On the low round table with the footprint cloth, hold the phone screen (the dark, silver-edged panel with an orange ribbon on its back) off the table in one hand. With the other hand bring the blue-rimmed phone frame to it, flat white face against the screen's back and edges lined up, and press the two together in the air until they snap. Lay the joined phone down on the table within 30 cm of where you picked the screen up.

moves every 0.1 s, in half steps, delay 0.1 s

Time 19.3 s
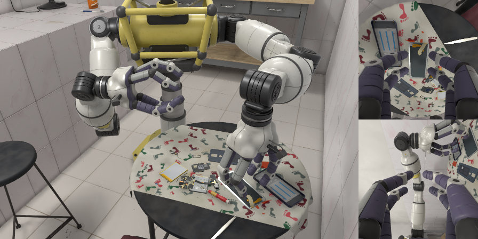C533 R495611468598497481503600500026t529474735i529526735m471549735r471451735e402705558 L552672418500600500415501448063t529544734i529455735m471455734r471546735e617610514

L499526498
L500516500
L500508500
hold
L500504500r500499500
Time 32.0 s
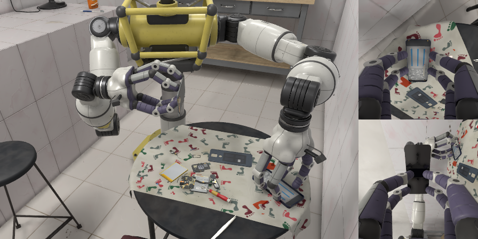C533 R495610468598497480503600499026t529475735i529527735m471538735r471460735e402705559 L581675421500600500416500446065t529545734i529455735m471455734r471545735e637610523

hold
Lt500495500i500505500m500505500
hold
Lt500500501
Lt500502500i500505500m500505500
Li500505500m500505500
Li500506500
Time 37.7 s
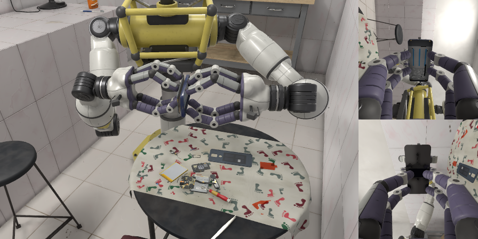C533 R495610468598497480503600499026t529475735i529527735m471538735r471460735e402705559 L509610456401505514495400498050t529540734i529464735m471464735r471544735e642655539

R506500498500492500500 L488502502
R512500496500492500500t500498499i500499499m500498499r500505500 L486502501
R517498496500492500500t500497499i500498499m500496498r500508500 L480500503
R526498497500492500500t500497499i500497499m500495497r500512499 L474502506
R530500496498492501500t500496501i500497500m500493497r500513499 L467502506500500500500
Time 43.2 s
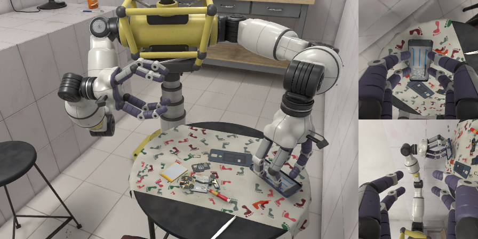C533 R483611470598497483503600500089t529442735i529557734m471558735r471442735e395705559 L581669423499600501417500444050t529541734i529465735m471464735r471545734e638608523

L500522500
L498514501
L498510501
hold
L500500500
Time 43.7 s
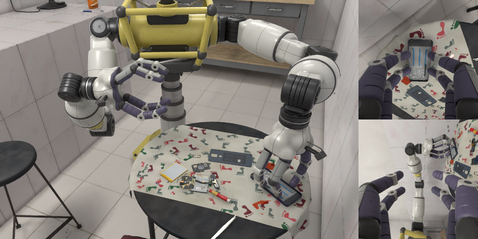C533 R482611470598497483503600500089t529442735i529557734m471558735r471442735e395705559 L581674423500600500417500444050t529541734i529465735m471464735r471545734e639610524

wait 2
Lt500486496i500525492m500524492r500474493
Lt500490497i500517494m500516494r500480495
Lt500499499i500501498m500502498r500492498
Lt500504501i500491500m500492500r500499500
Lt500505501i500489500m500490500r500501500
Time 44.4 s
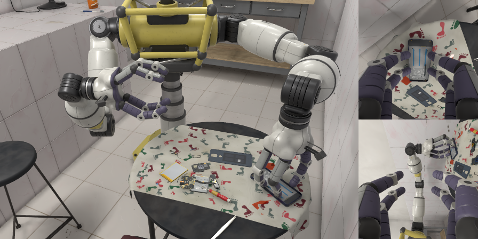C533 R483611470598497483503600500089t529442735i529557734m471558735r471442735e395705559 L581674423500600500417500444052t529541733i529463734m471462734r471544734e639610524

Li500488501m500489501
Li500495500m500495500
Li500499500
L500496500m500501500
L500478503
L499456506497500500500
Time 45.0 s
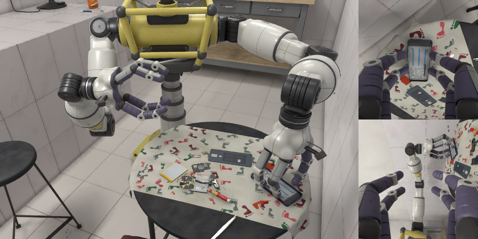C533 R483611470598497483503600500089t529442735i529557734m471558735r471442735e395705559 L581673423500600500417500444066t529546735i529454734m471454734r471545734e639609524

L498440514489500499500
L499440521478500497500
L501444527469500499500
L501448530467502501500
L500450536467502501500e569490555
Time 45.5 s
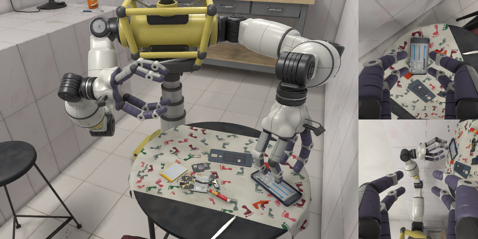C533 R482611470598497483503600500089t529442735i529557734m471558735r471442735e395705559 L581659427502598482417491445066t529546735i529454734m471454735r471545734e652606533

L499452537470500501500e565490556
L499456537473500501500
L500466536478502502500
L499480521488502502500
L500492510
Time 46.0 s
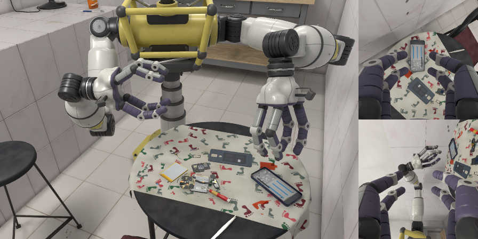C533 R482611470598497483503600500089t529442735i529557734m471558735r471442735e395705559 L580647435502590456417477450066t529546735i529454734m471454735r471545734e666604545

L500502500504500502500
hold
hold
hold
hold
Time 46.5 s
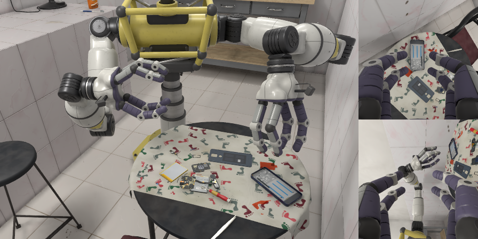C533 R482611470598497483503600500089t529442735i529557734m471558735r471442735e395705559 L580646436502590457417477449066t529546735i529454734m471454735r471545734e665604545

hold
hold
hold
hold
hold
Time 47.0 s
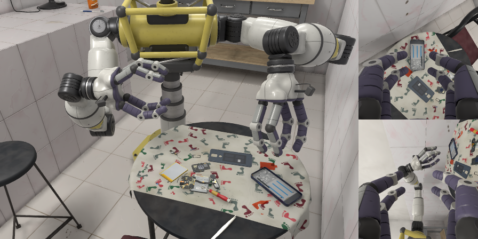C533 R482611470598497483503600500089t529442735i529557734m471558735r471442735e395705559 L580646436502590457417477449066t529546735i529454734m471454735r471545734e665604545

hold
hold
hold
hold
hold
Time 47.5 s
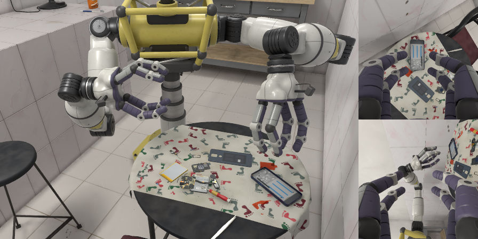C533 R482611470598497483503600500089t529442735i529557734m471558735r471442735e395705559 L580646436502590457417477449066t529546735i529454734m471454735r471545734e665604545

done
